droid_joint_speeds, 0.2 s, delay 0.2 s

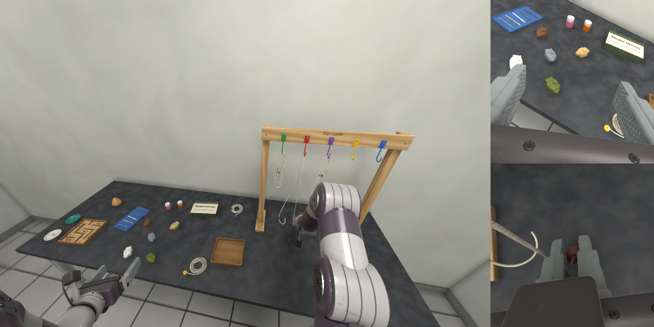R joints 22 28 28 102 -1 -23 0, 538 -377 136, 65 -25 -72, -36 -93 0, 16. L joints 52 -13 51 129 -58 -59 -164, 379 337 251, 91 1 -40, 4 -100 7, 94. Torso joints 715. Base. Head -10 31. Camera 31 -16 815, 84 -15 -52, -17 -98 0

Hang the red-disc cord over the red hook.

[0.00, 0.02, 0.00, -0.02, 0.03, 0.01, -0.05, 1.00, 0.01, 0.00, 0.00, 0.00, -0.01, 0.00, 0.00, 0.00, 0.000, 0.000, 0.000, 0.00, 0.00, 0.00]
